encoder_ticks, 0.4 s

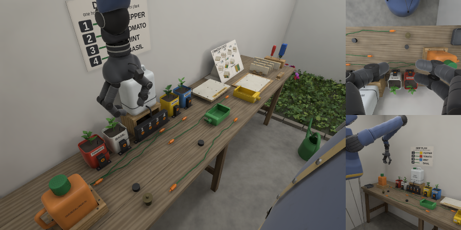R joints 120 12 -113 113 -63 20 98, 631 81 1215, 0 0 -100, -5 100 0, 51, tips 0 -41 168, 15 32 160, -15 32 160. Torso joints 867. Base. Camera 165 292 1566, 61 -51 -61, -65 -76 -2
3411,2181,758,3337,1329,2277,3158,51,0,-41,168,15,32,160,-15,32,160,867,0,0,2048

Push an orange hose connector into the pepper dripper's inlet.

3383,2246,688,3334,1353,2228,3062,41,0,-37,163,15,30,160,-15,30,160,867,0,0,2048
